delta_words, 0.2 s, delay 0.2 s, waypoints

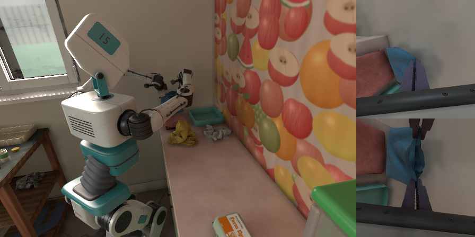R -27 478 1483, -22 66 72, -15 -75 65, 5. L -146 491 1456, 2 65 76, -14 -75 65, 5. Base. Camera 701, -3 43 90, 100 8 0

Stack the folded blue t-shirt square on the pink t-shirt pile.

R left 2 down 8 away 8 tipaway 3 close 5 L left 2 down 7 away 8 tipaway 2 close 5 B500500501
